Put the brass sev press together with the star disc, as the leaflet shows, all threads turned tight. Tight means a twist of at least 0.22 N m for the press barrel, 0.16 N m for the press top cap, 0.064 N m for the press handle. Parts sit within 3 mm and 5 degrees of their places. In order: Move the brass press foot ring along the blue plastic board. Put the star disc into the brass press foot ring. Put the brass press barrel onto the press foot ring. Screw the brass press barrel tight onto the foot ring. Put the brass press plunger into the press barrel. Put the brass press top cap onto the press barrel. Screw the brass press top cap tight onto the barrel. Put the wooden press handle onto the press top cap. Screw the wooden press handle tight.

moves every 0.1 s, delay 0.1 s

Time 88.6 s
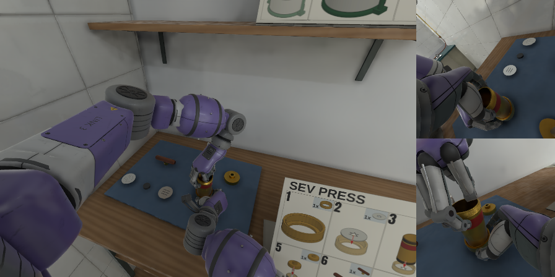C536 R499636346464565567588500548033t515515624i514580625m506544566r490543558e547593251 L496615349501600501576499565047t515487624i524425625m507424625r489457556e459541330

Rt501503500i502493500m500501498r500500498 L500503498499514500500
Rt501500500i502495500m500501499r500500499 L499503497499515500500
Rt500498500i501497500m500500501r500499501 L499503497499514501500
Rt499497500i501498500m500499503r500499502 L499503498499510501500
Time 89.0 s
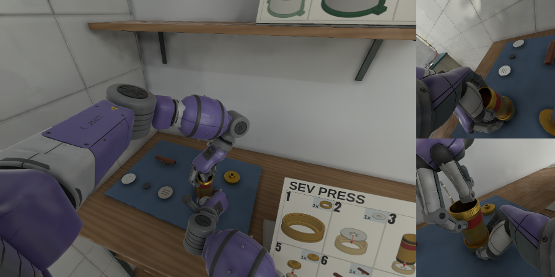C536 R499636346464565567588500548032t515516624i514580625m506545563r490543556e547593251 L496615349501600500585499552047t516487624i524424625m507424625r489457556e459541331

Rt500497500i501499500m500499504r500499503 L500503498
Rt500500501m500498508r500498509
Rt500501500m500499508r500498507
Ri502496501m500500506r500499505
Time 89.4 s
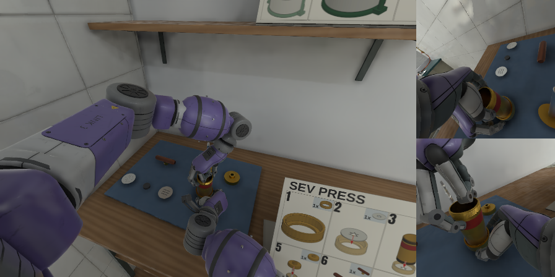C536 R499636346464565567588500548034t515513625i514582625m506543570r490540563e547593251 L496615349501600501589499545047t515487624i524424625m507424625r489457556e459540330

hold
Ri502495501
R500500500500500500500i502494500 L500500500500500500500
hold
